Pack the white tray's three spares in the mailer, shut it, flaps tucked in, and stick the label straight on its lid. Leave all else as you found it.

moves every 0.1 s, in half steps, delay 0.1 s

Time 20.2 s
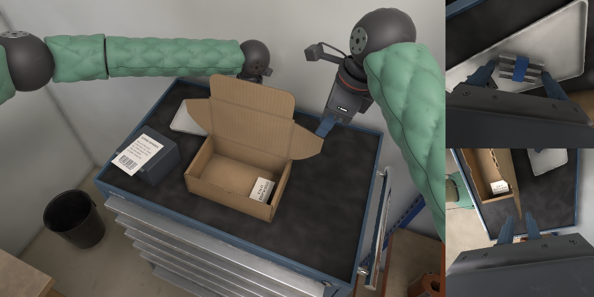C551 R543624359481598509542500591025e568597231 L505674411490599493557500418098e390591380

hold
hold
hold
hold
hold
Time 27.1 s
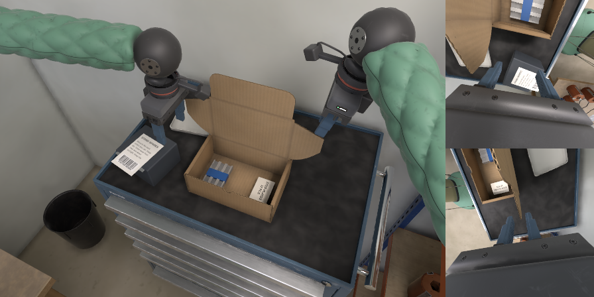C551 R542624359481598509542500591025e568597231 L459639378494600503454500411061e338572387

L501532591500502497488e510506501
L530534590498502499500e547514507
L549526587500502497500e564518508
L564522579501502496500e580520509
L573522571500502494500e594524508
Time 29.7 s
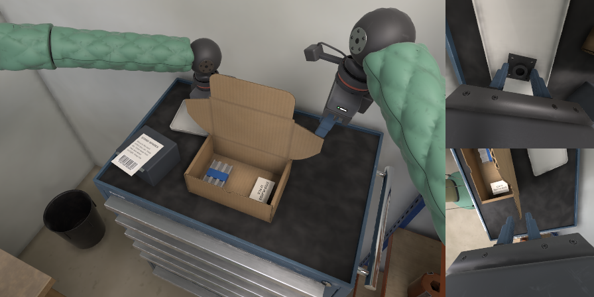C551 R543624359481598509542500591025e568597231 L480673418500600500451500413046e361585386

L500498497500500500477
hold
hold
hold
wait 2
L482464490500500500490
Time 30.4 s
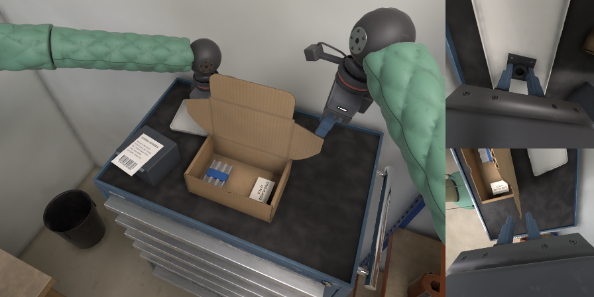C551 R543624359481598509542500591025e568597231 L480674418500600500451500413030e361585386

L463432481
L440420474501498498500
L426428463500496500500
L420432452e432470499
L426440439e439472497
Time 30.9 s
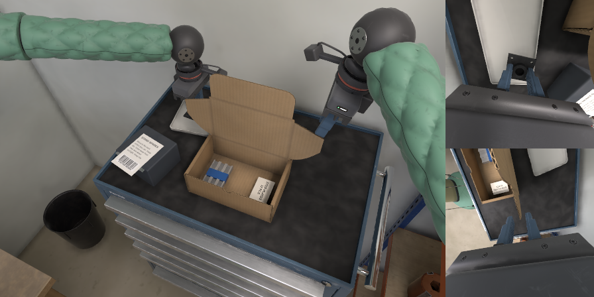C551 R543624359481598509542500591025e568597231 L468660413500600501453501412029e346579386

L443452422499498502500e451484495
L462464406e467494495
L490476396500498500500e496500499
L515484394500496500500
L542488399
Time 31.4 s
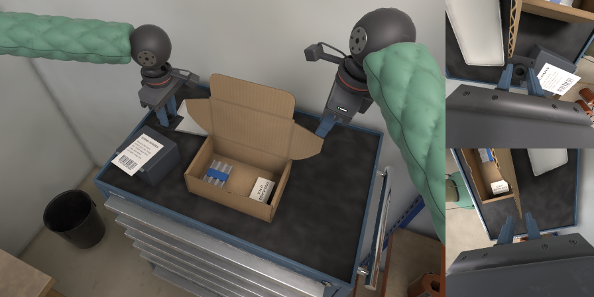C551 R543624359481598509542500591025e568597231 L455649392500600501454501411029e330573385

L565490410499498502500
L583488426
L591488438500498500500e606516510
L597490444
L597492449500496500500
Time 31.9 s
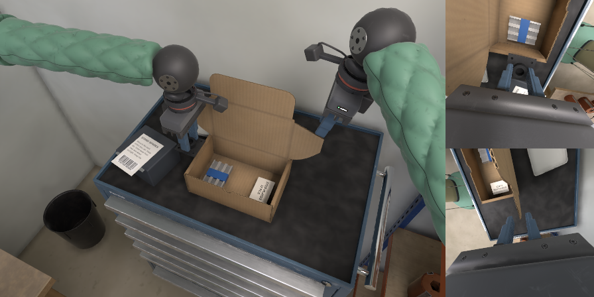C551 R543624360481598509542500591025e568597231 L473647370499600500456500410029e349577387

L592496455
L585500463
L566510473
L548516478e562516490
L526516488e539512492
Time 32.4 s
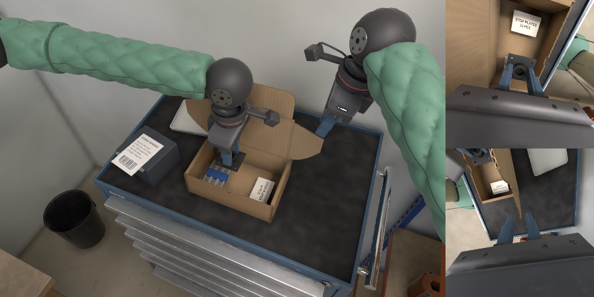C551 R543624359481598509542500591025e568597231 L497648360499600500458499409029e373582386

L510512495e521510494
L501506496
L498500496501500498500
L498496499
hold
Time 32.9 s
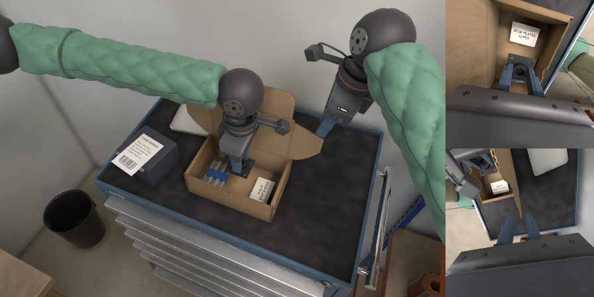C551 R543624359481598509542500591025e568597231 L501652358500600500458500409029e377583385

hold
hold
L498532499
L497568500
L498576499
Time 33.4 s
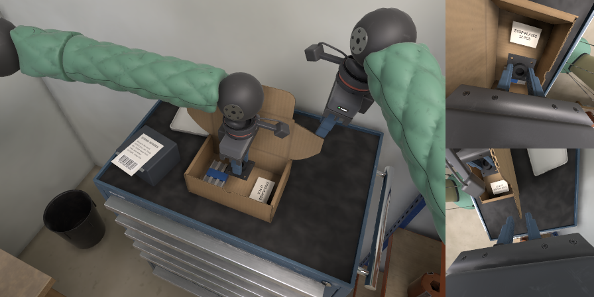C551 R543624359481598509542500591025e568597231 L500657359500600500458500409029e377584385

L500558500
L497548497
L500536497e515518492
L498524496e517512493
L498518496500500500510
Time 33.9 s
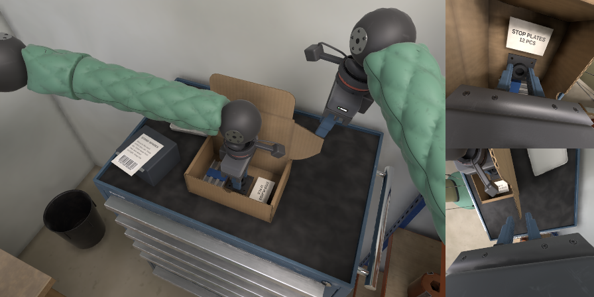C551 R543624359481598509542500591025e568597231 L500672359500600500458500409029e378592382

L500510497500500500506
hold
hold
hold
hold
L498458499
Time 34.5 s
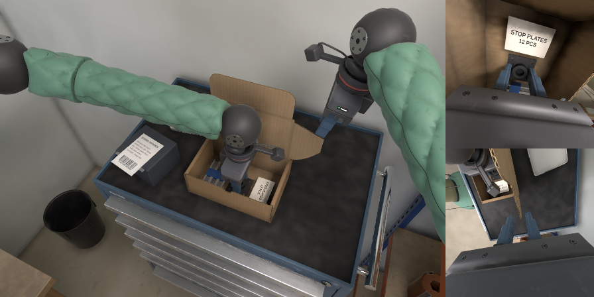C551 R543624359481598509542500591025e568597231 L500674359500600500458500409035e378593382

L496420499
L482402500498500496500
L463408500497500495500e462462517
L444412507495500493500
L433422510495500493496
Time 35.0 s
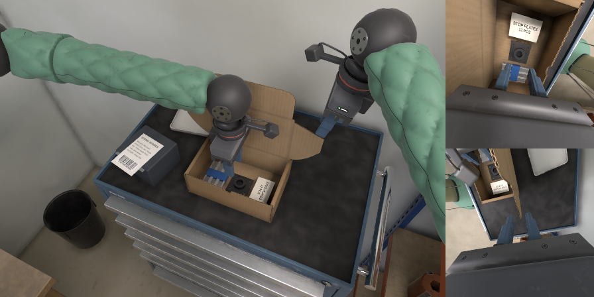C551 R543624359481598509542500591025e568597231 L495654359503600499458500409035e372585385

L432422520497500492500
L441420525497500492496
L449420535495500493500
L455422546495500493500e445466502
L463428561497500492500e449468501
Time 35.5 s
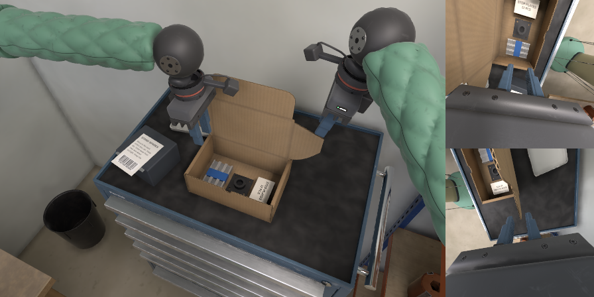C551 R543624359481598509542500591025e568597231 L479633367511599495458500409027e350576387

L468442570497500492500e459476499
L476458577495500493500e472484499
L482474572497500495497
L490490560498500496500
L495502546498500496500
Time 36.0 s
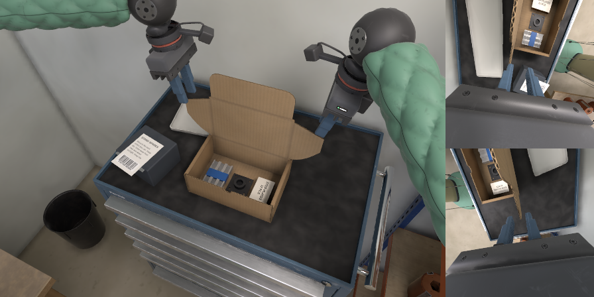C551 R543624360481598509542500591025e568597231 L472621387517598492458500409027e336569387

L500510524
L501510508
L501504498
hold
hold
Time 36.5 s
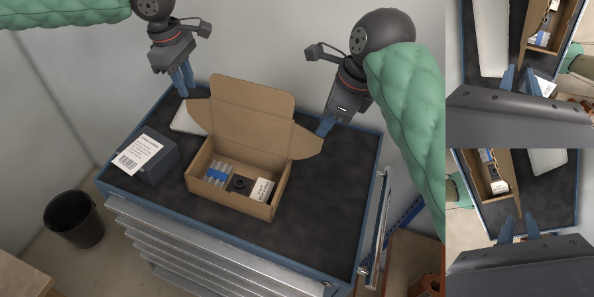C551 R543624359481598509542500591025e568597231 L471624392519598491458500409024e334569387

hold
hold
R494524500 L505524494
R487548502 L511548491
R487554502 L511554491
R492536501 L507536495
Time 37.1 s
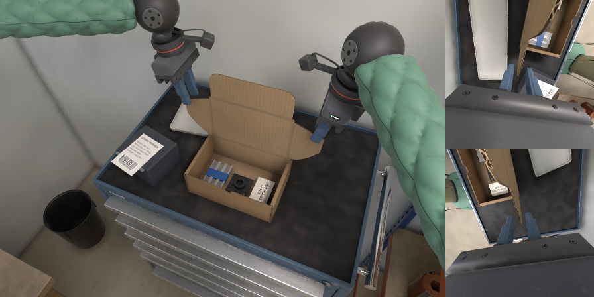C551 R541631360481598509542500591025e566599231 L473631392518598491458499409024e336572386

R494520498 L502518494
hold
hold
R501496496500500500475 L500496497501500498476
R500496497
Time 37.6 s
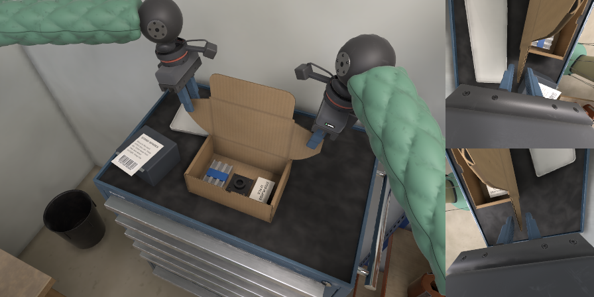C551 R540635360481598509542500591025e565602231 L473635391519598491458500409024e336574386

hold
L503496497
hold
hold
R497498492500516500500e496500505 L499496489500484500500e511500502
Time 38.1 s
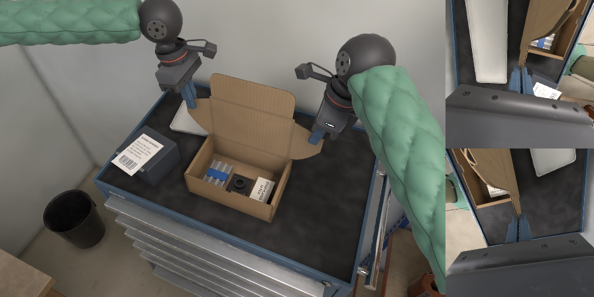C551 R540635361481598508542500591002e565602231 L473635391519598491458500409002e336575386

R493498486500532500500 L496496483500468500500
R490498484500536500500 L496496480502462501500
R490498484500536500500 L497496479500462500500
R489498485500538500500 L499496480500464500500
R488498487500538500500 L500496482500462500500
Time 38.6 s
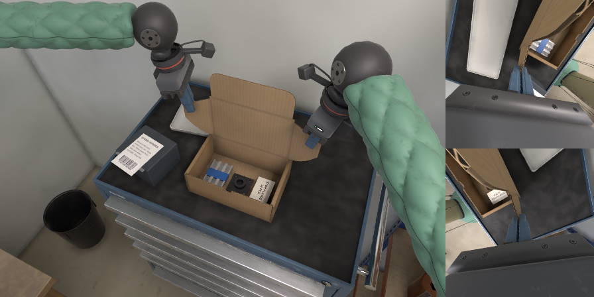C551 R538635358484598514565500576002e566604227 L472635388521598497486500401002e334574385

R488498487500538500500 L503496481499462502500
R486498488500538500500 L503496481499462502500
R486498488500538500500 L503496481500462500500e521506503
R485498490500536500500 L504496480500464500500
R485498490499536502500 L504496480500464500500
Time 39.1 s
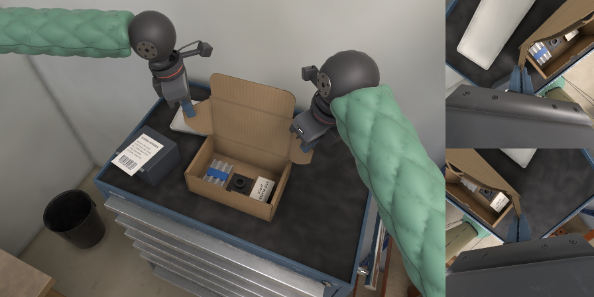C551 R535635355490598519588500548002e565608224 L473635384521598505520500402002e334576385

R485498490499538502500 L506496481499462502500
R485498493500538500500 L507496482500464500500
R485498493500536500500 L507496482500462500500
R484498494503536500500 L509496481500462500500
R482498493503536500500 L509498481503464500500
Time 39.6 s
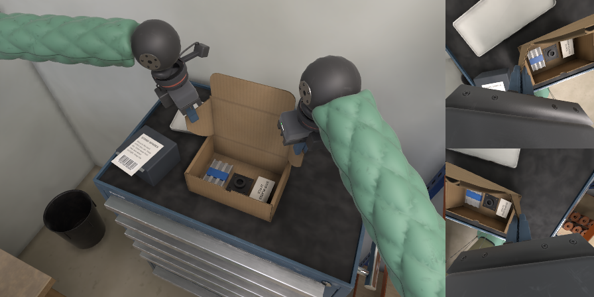C551 R531635354497598521599500516002e563612223 L474635380518598511553500415002e338578385

R482500493503536500500e488512511 L509498481504464498500e531510503
R483500496506536500500 L509498481503464497500
R484500494507536498500 L509498481504464495500
R482502493508536499500 L509500481507464495500
R482504493513534498500 L510502479509466492500
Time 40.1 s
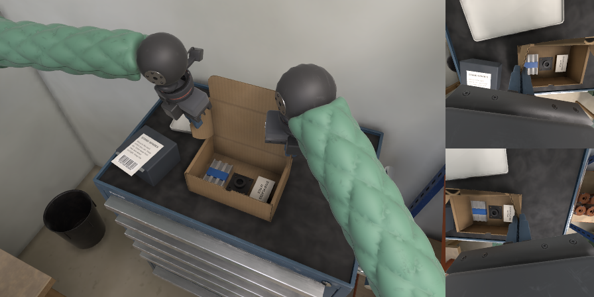C551 R527635353506597525598499481002e560617223 L476636376515597521578501438002e343581386

R482504490515534497500 L508504478511468491500
R484508488520530496500 L506506478515472489500
R482512487524526494500 L503510476520474486500
R485516484529518491500 L497514476524482484500e511522494
R489518480532510488500 L494518476529490485500e508522494
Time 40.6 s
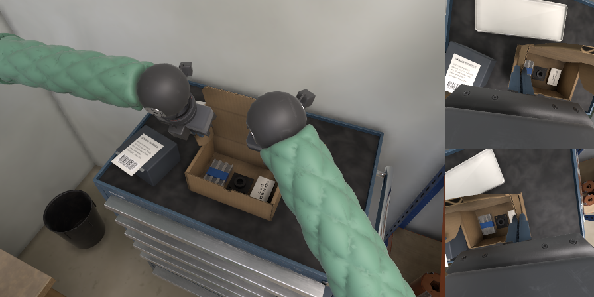C551 R522638351519590539589501455002e556625219 L478638371517590540592499462002e347586384

R490522478533504486500 L494520476532496485500e505526491
R491524479533502486500 L493522478532498485500e504530490
R493524481533500486500 L493524481532500485500e502530489
R495522485530500487500 L495520485530500487500e504530490
R496516489522500490500 L496514489522500490500e507522492
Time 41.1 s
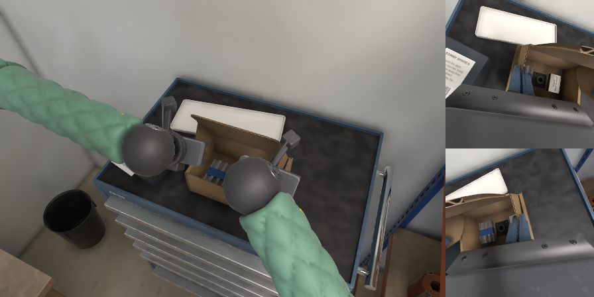C551 R520644346530572563588504453002e554634202 L476644366528572564593497463002e346593382

R497512492514500493500 L497510492514500493500
R498504496 L500502494
hold
hold
hold
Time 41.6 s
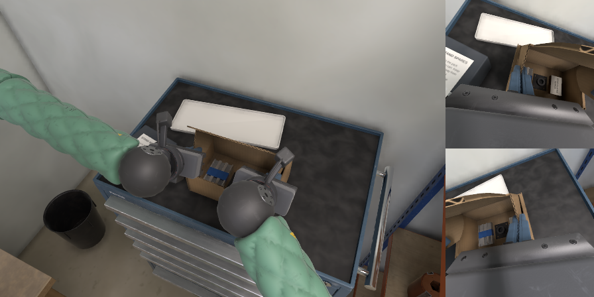C551 R519646345533565569588504453002e552638196 L476647366531564570593496463002e346596381

L500496494500500500518
hold
hold
hold
L495488488
R500498497500500500500 L488474471
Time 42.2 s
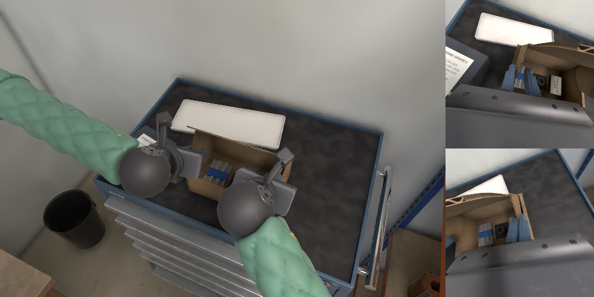C551 R519646345533564569588504453002e552638196 L476647365531565570593496463020e346596381

L486464461503506503500
L489462461508516507500
L493464468511524509503e499472510
L498466475512528510500e498466511
L501470480512530513504e495466512
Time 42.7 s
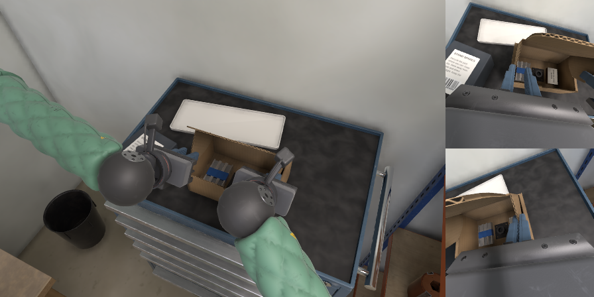C551 R519646345533564569588504453002e552638196 L473639357536563569588502453020e345593382

L504470480514532515500e495466512
L504470480514532515500
L506468478512534513500
L506470478512532513505
L503472479514532512500
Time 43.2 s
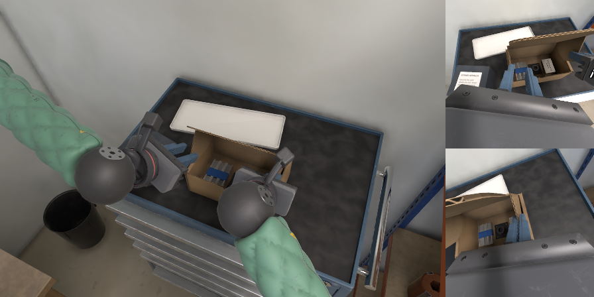C551 R519646345533564569588504453002e552638196 L474631352548560564570519431024e343584385

L503472479514532512500e493462508
L503472476514532515500
L507470477514532515504
L508470478512534513500
L513472482512532513500
